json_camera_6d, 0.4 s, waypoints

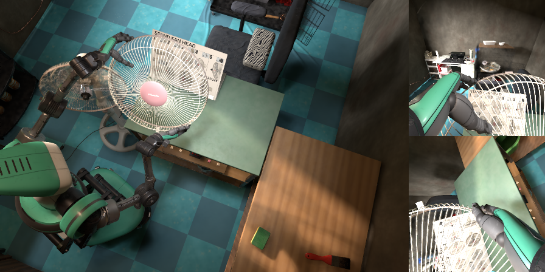R -132 -86 1265, 20 -92 34, 62 38 68, 20, tips 59 94 83, 31 124 113, 5 133 120, -20 126 113, -46 111 96. L -299 -342 1103, 65 2 76, 4 100 -6, 96, tips 15 9 123, 21 -104 125, 5 -105 125, -13 -103 122, -27 -102 104. Base. Camera 2259, 0 -28 -96
{"right": {"position": [-0.132, -0.086, 1.265], "rotation": [0.758, -0.077, -0.647, 0.622, 0.385, 0.682], "gripper": 0.020, "thumb": [0.059, 0.094, 0.083], "index": [0.031, 0.124, 0.113], "middle": [0.005, 0.133, 0.120], "ring": [-0.020, 0.126, 0.113], "little": [-0.046, 0.111, 0.096]}, "left": {"position": [-0.299, -0.342, 1.103], "rotation": [0.755, -0.068, -0.652, 0.038, 0.997, -0.060], "gripper": 0.096, "thumb": [0.015, 0.009, 0.123], "index": [0.021, -0.104, 0.125], "middle": [0.005, -0.105, 0.125], "ring": [-0.013, -0.103, 0.122], "little": [-0.027, -0.102, 0.104]}, "base": [0.000, 0.000, 0.000]}

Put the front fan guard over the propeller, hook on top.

{"right": {"position": [-0.137, -0.090, 1.259], "rotation": [0.759, -0.073, -0.647, 0.624, 0.365, 0.691], "gripper": 0.004, "thumb": [0.059, 0.094, 0.083], "index": [0.030, 0.118, 0.117], "middle": [0.005, 0.125, 0.124], "ring": [-0.019, 0.117, 0.118], "little": [-0.045, 0.107, 0.098]}, "left": {"position": [-0.295, -0.336, 1.104], "rotation": [0.755, -0.063, -0.652, 0.032, 0.998, -0.059], "gripper": 0.084, "thumb": [0.014, 0.005, 0.124], "index": [0.020, -0.109, 0.122], "middle": [0.006, -0.082, 0.125], "ring": [-0.013, -0.103, 0.122], "little": [-0.028, -0.102, 0.104]}, "base": [-0.021, 0.016, 0.032]}
